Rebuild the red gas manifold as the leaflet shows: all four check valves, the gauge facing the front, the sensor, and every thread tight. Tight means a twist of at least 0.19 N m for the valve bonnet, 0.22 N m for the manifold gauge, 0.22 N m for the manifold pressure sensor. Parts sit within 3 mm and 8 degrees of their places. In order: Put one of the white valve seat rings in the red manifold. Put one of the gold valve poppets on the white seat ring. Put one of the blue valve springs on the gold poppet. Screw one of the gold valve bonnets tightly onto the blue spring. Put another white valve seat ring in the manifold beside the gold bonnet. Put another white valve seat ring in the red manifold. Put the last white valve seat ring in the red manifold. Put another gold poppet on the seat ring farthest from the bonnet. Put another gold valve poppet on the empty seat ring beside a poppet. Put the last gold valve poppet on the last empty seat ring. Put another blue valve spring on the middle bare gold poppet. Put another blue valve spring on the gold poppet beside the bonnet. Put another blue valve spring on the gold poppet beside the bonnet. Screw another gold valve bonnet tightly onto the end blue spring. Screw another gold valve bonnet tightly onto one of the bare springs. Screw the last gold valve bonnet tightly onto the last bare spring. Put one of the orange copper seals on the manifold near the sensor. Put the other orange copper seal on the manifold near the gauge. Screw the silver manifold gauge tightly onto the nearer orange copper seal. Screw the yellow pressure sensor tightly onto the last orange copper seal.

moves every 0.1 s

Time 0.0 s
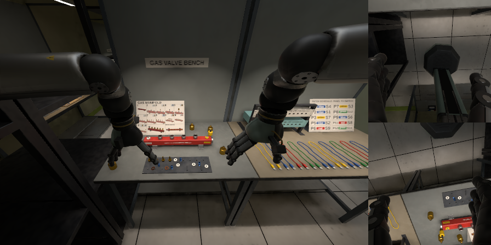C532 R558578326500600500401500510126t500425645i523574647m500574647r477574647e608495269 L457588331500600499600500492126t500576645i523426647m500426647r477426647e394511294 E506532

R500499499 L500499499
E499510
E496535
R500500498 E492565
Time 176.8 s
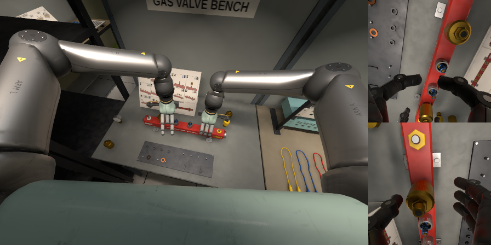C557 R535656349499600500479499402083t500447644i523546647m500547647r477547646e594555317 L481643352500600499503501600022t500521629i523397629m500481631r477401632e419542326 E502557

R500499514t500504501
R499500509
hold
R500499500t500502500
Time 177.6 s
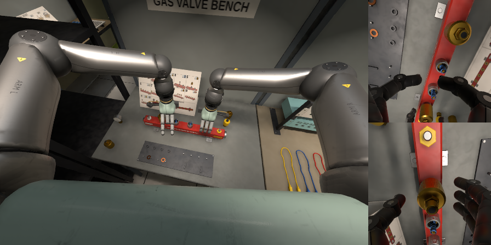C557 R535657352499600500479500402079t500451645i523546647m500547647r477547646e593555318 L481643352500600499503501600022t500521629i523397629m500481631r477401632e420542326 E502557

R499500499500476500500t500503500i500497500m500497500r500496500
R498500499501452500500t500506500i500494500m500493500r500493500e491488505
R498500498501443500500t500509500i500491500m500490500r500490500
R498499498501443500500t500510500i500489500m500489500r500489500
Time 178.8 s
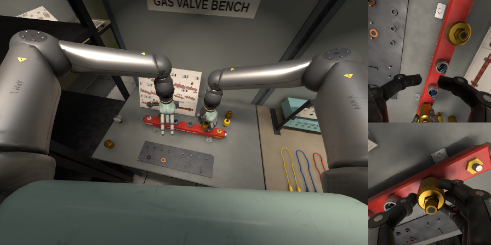C557 R535657352499600499575500434039t500473645i523521646m500530647r477521646e590548319 L481643352500600499503501600022t500521629i523397629m500481631r477401632e420542325 E502557

R501499500500556500500t500529487i500484495m500478494r500485495
R502499500499558499500i500488496r500489496
R502498499499558499500t500529487i500487496m500475493r500489496
R502498499500558500500i500488496r500489496
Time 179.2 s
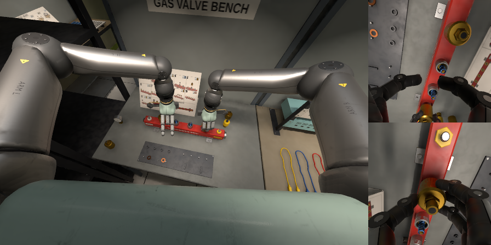C557 R535658352500600499497499400037t500475644i523518645m500530647r477517645e592555318 L481644351500600499503501600022t500521629i523397629m500481631r477401632e420543325 E502557

R502498499500557500500
R502498498500557500500e501506500
R502498498500558499500e500499500 Le502498500
R501498498499558499500
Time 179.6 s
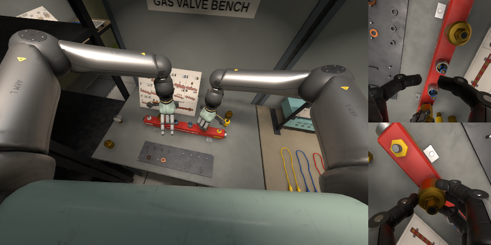C557 R536657352500600500421500438037t500475644i523518645m500530647r477517645e594557318 L481643351500600499503501600022t500521629i523397629m500481631r477401632e420542325 E502557

R501498497499558500500e500500500
R501498497500557500500
R500498497499558499500e499498500
R500498497499559499500e496498502
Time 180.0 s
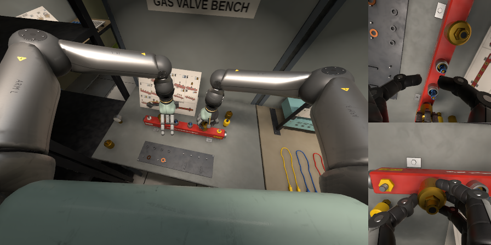C557 R536657351499600500402499521037t500475644i523518646m500530647r477517645e594558317 L481643351500600499503501600022t500521629i523397629m500481631r477401632e420541325 E502557

R500498497499557499500e496497502
R499498498499558500500e499500500
R499498498499558500500e498499501
R499497498499555499500e497499501
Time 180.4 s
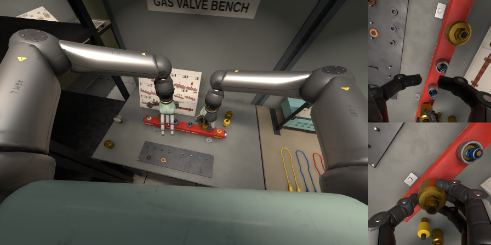C557 R535657351499600500452500588037t500475644i523518645m500530647r477517645e594557317 L481643351500600499503501600022t500521629i523397629m500481631r477401632e420541325 E502557

R499497499499542499500
R500498500500530500500i500491497m500474492r500486496
R503498500500516500500i500497499r500482494
Ri500501500
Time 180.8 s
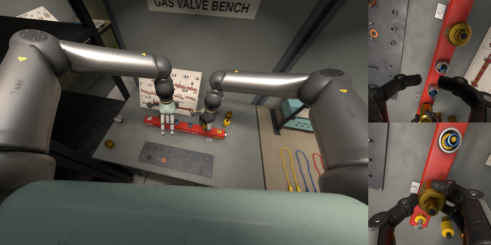C557 R535658351499600500486500599037t500475644i523511644m500530648r477522647e595559317 L481644352500600499503501600022t500521629i523397629m500481631r477401632e420541326 E502557

hold
hold
Rt500515495m500486497r500490497 L490499499
Rt500499500i500499500m500499500r500499500 L477499500
Ri500501500m500501500r500501500 L464499502
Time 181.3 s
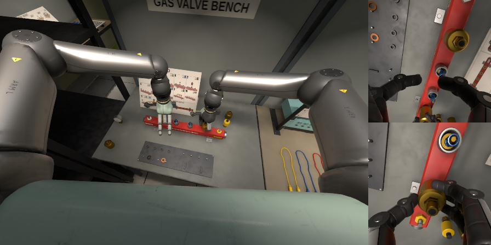C557 R534658351499600500486500599039t500474644i523511644m500531648r477523647e594559317 L476644352500600499503501600022t500521629i523397629m500481631r477401632e416541324 E502557

R503498500500502499500 L455499503
R504496500t500500499i500502500m500501500 L451499503
R504491500i500503500r500501500e501492500 L452499502
R505478499t500496500i500507500m500504500r500505500e502481501 L460499501
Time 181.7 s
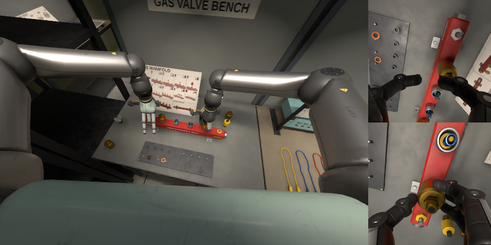C557 R535656351499600500488500599043t500472644i523514645m500533648r477525647e595558317 L456644353501600499503501600022t500521629i523397629m500481631r477401632e401541317 E502557

R506468500500498500500t500491500i500516500m500506499r500510499e503477501 L471499501
R511474505500483500500t500489500i500521501m500508499r500511499e505481500 L485499500
R517486511500467500500t500493501i500516502m500504499r500507500e505485499
R524497516500456500500m500501499e505488498 L500500499
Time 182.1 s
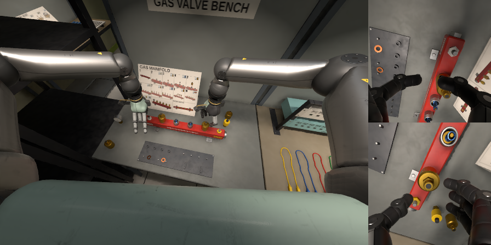C557 R539646354500600500463500593058t500463644i523533646m500539647r477535646e597549317 L447644354501600499503501600022t500521629i523397629m500481631r477401632e395541314 E502557

R526501519500451500500m500498500e504490498
R527503519500448500500m500498500e501490499
R526503518500448501500i500501500m500497500e501490499
R526504519501447501500m500498500
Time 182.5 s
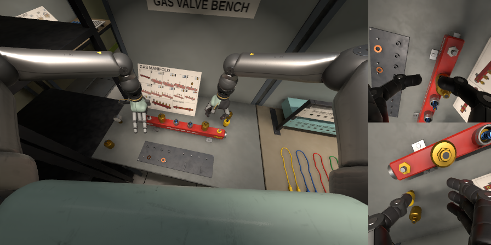C557 R550647362499600499409500542058t500462645i523535647m500537647r477536647e599544315 L447643354501600499503501600022t500521629i523397629m500481631r477401632e395540313 E502557

R527507518501446500500
R526507519501447500500
R526508519501447501500e490494504
R525509518501448501500
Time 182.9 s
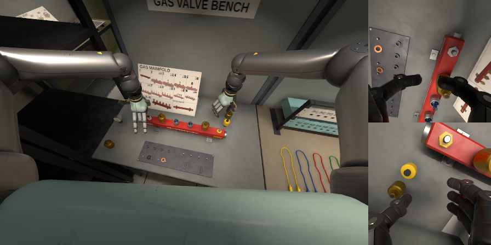C557 R562650371499600499407499463057t500462645i523536647m500536647r477536647e597541316 L447643354500600499503501600022t500521629i523397629m500481631r477401632e395540313 E502557

R525511517501448500500
R524512516501449500500
R523513516501450501500
R522514516502450501500e492518505
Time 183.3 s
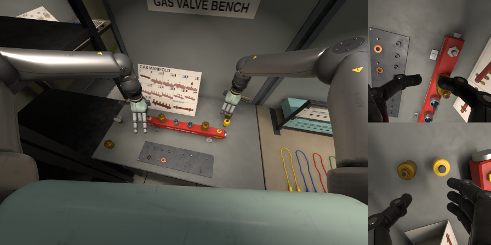C557 R573656379499600499460499408057t500462645i523536647m500536647r477536647e592542318 L447643354500600499503501600022t500521629i523397629m500481631r477401632e395540313 E502557

R521516515502450501500e493526504
R521519513501451500500e489532503
R518519512501452500500e486534505
R512512508501468500500e488524502
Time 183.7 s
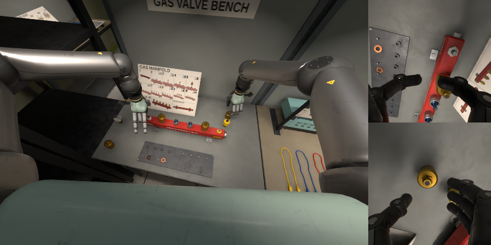C557 R582664386499600499533499406057t500462645i523536647m500536647r477536647e589554320 L447643354500600499503501600022t500521629i523397629m500481631r477401632e394540313 E502557

R504505501501488500500
R500499498501497500500
R500498498
R500499498
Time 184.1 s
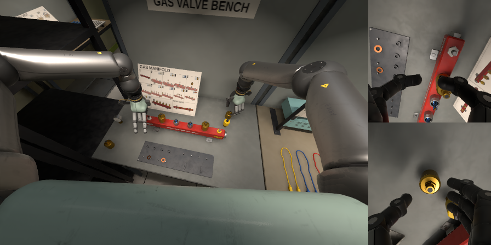C557 R583665387499600500543500410057t500462645i523536647m500536647r477536647e589555320 L447643354500600499503501600022t500521629i523397629m500481631r477401632e395540313 E502557

hold
hold
L501499499
R500499497 L501499499
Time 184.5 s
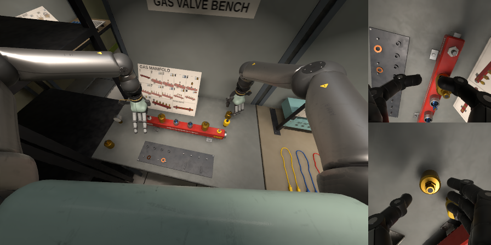C557 R583665387499600500543500410057t500462645i523536647m500536647r477536647e589555320 L447643354500600499503501600022t500521629i523397629m500481631r477401632e395540313 E502557

hold
hold
hold
R502509498
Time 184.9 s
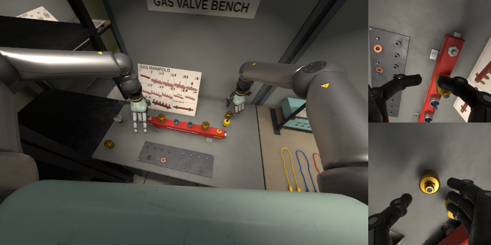C557 R583665387499600500543500410057t500462645i523536647m500536647r477536647e589555320 L447643354500600499503501600022t500521629i523397629m500481631r477401632e395540313 E502557

R503518498e489525502
R502522498e486531501
R502521498e485529500
R501517498e486520500
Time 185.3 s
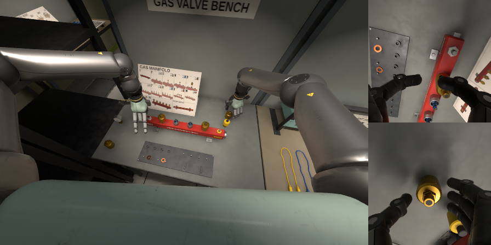C557 R584674387499600500543500410056t500462645i523536647m500536647r477536647e585566319 L447644354500600499503501600022t500521629i523397629m500481631r477401632e395540313 E502557

R500511498e487514501
R500504498
hold
hold
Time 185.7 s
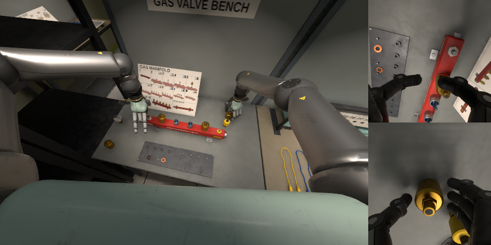C557 R584677387500600500543500410056t500462645i523536647m500536647r477536647e584568319 L447643354500600499503501600022t500521629i523397629m500481631r477401632e395540313 E502557

hold
hold
hold
R500498497
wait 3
Rt500504500i500496500m500496500r500496500
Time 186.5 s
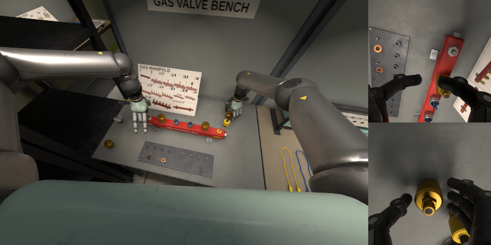C557 R584677387500600500543500410056t500462645i523536647m500536647r477536647e584568319 L447643354500600499503501600022t500521629i523397629m500481631r477401632e395540313 E502557

Rt500507500i500493500m500493500r500493500
Rt500510500i500490500m500490500r500490500
Rt500512500i500489500m500489500r500489500
Rt500505499i500498500m500498500r500498500
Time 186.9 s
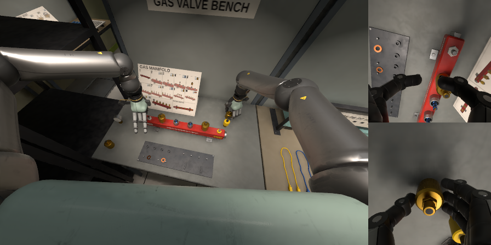C557 R584677387500600500543500410040t500470646i523525647m500528647r477525647e584568319 L447643354500600499503501600022t500521629i523397629m500481631r477401632e395540313 E502557

Rt500513496i500496498m500495498r500496498
Rt500523491i500492497m500488496r500491497
Rt500528488i500488496m500483495r500487496
Rt500524490m500479494
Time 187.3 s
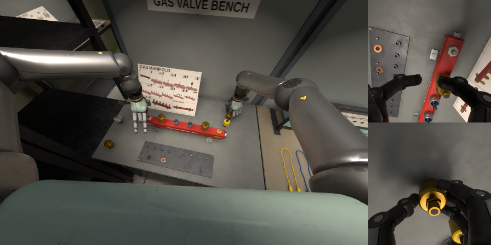C557 R584677387500600500543500410038t500476643i523519644m500531647r477521645e584568319 L447643354500600499503501600022t500521629i523397629m500481631r477401632e395540313 E502557

R500498497t500526489i500490497m500473492r500487496
R500494497t500525490i500491498
R500489498i500492498
R498479497
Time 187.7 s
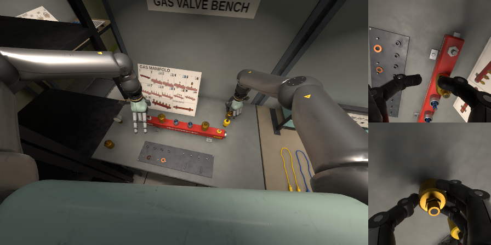C557 R584674386500600500543500410037t500476643i523518644m500531647r477520645e585566319 L447643354500600499503501600022t500521629i523397629m500481631r477401632e395540313 E502557

R493469495500499500500
R483459490500498500500
R472454485500498500500
R462456481500498500500 L500499498
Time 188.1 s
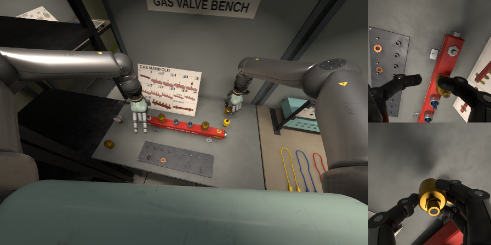C557 R575658382500600500545500411037t500476644i523518644m500531647r477520645e594553318 L447643354500600499503501600022t500521629i523397629m500481631r477401632e394540313 E502557

R454462478500497500500
R449470476499497500500
R447476475499498500500
R445480474500498500500
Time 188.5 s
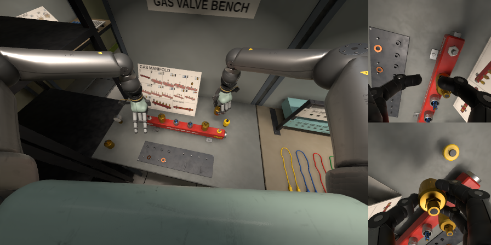C557 R552646372500600500548500413037t500476644i523518644m500531647r477520645e594544318 L447643354500600499503501600022t500521629i523397629m500481631r477401632e395540313 E502557

R446485474500497500500
R445489473499497501500
R445493473499498500500
R445497473500498500500e466500509
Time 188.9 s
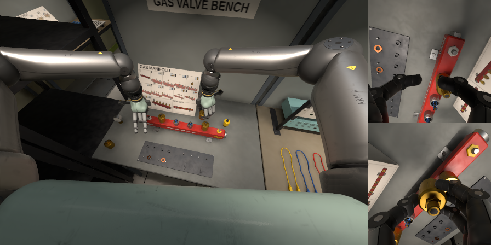C557 R527642361500600500552500414037t500476644i523518644m500531647r477520645e585543321 L447643354500600499503501600022t500521629i523397629m500481631r477401632e395540313 E502557

R447500474500497501500e466502508
R455502478e468505506
R466504483
R483503490500499500500
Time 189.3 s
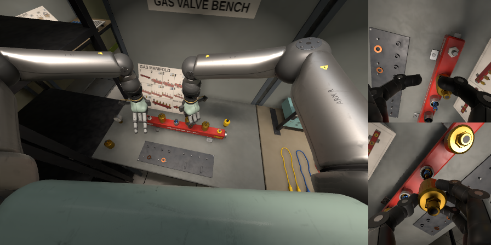C557 R510644353500600500554500416037t500476644i523518644m500531647r477520645e572544323 L447643354501600499503501600022t500521629i523397629m500481631r477401632e396540314 E502557

hold
hold
hold
hold
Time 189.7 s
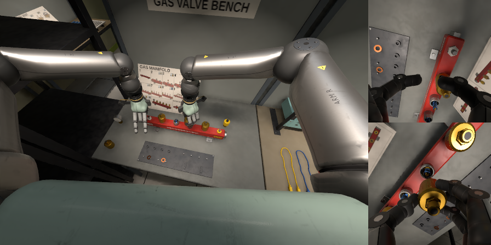C557 R509644353500600500554500416037t500476644i523518644m500531647r477520645e571544324 L447643354500600499503501600022t500521629i523397629m500481631r477401632e395540313 E502557

hold
R500498499
R500498500
hold
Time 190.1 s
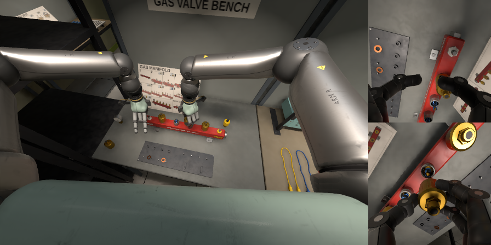C557 R509644353500600500554500416037t500476644i523518644m500531647r477520645e571545324 L447643354501600499503501600022t500521629i523397629m500481631r477401632e395540313 E502557

hold
hold
R507501504
R513504509
R512507508
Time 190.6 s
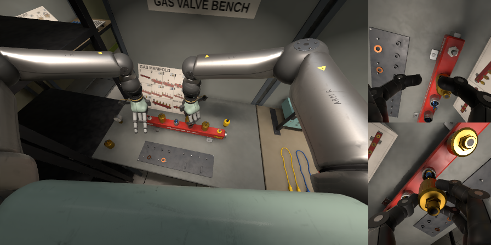C557 R512645356500600500554500416037t500476644i523518644m500531647r477520645e572545324 L447643354501600499503501600022t500521629i523397629m500481631r477401632e395540314 E502557

R508508505
R504508501
R501507499t500525491m500473492
R500507499
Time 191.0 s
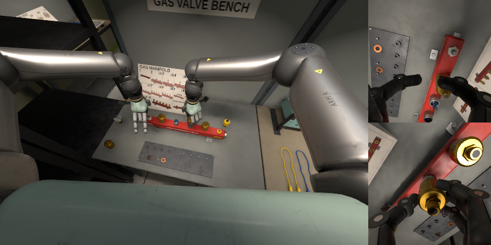C557 R513649357499600500554500416037t500476644i523518644m500530647r477520645e572547323 L447643354500600499503501600022t500521629i523397629m500481631r477401632e395540313 E502557

R501507499
R501508498
R501508498
R501507499
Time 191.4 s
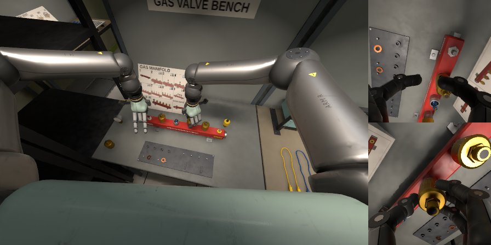C557 R513654357500600500554500416037t500475644i523517644m500530647r477519645e571550324 L447643354500600499503501600022t500521629i523397629m500481631r477401632e395540313 E502557

R501507499
R501505498
R501502498500504500500
R501500499500522500500
